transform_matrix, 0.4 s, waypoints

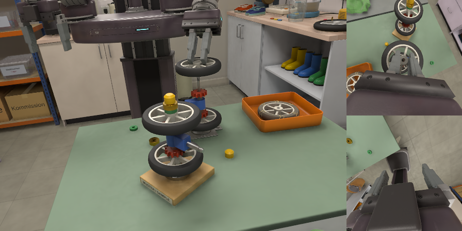R 349 -156 261, 0 0 -100, 0 -100 0, 94. L 392 267 220, 63 -14 -76, -22 -97 0, 23. Camera 1057 308 394, -88 -16 -45, -13 99 -9
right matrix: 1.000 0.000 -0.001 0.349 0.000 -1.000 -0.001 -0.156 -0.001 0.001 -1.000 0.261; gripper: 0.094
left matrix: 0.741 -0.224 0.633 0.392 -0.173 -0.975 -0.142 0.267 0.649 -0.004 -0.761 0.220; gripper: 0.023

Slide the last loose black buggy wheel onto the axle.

left matrix: 0.741 -0.224 0.633 0.394 -0.172 -0.975 -0.142 0.266 0.649 -0.004 -0.761 0.216; gripper: 0.010
